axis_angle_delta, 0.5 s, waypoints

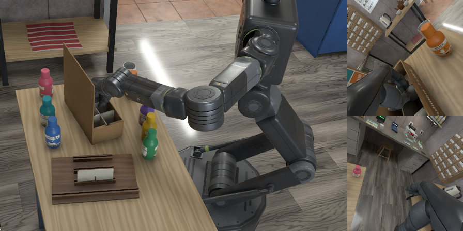R 517 -31 382, 0 0 -100, 100 0 0, 96, tips 15 -12 123, 21 106 124, 4 106 125, -13 107 122, -28 104 102. L 502 284 60, 19 1 -98, -55 83 -9, 0, tips 15 -40 124, 23 -53 125, 6 -52 125, -10 -43 56, -22 -41 51. Base. Camera 238 1414 1117, 1 -73 -68, -98 -14 14

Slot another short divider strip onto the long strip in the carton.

right position: 0.0 0.0 0.0
left position: 0.0 0.0 0.1; rotation: 0.05 0.97 -0.24 0.2; gripper: 0.4; thumb: 0.0 0.4 0.0; index: 0.0 -0.4 0.0; middle: 0.0 -0.4 0.0; ring: 0.0 0.1 0.0; little: 0.1 0.1 0.1
base: 0.0 0.0 0.0
